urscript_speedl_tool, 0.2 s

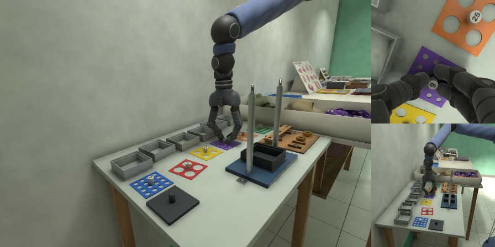R 134 258 657, 3 100 -2, 90 -4 -43, 7, tips 0 -17 177, 15 10 178, -15 16 179. Camera 286, -2 29 96, 100 6 0

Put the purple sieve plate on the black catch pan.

speedl(in_tool([-0.001, -0.003, 0.006, 0.00, 0.00, 0.00]), a=5)
rq_move(255)
set_thumb([0.000, 0.025, -0.003])
set_index([0.000, 0.005, -0.002])
set_middle([0.000, -0.020, 0.001])
